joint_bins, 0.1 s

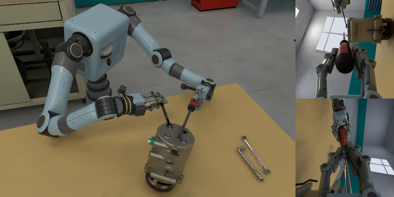R joints 41 56 105 109 -64 54, 578 -295 209, 53 81 -26, 15 21 97, 5. L joints 73 -20 29 98 -74 -5, 673 -190 160, 0 -95 30, 1 -30 -95, 30. Torso joints 201. Camera 851 -938 824, -35 67 -65, 88 47 1

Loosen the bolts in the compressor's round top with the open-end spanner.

132 132 118 142 113 120 0 128 128 127 128 128 128 2 128
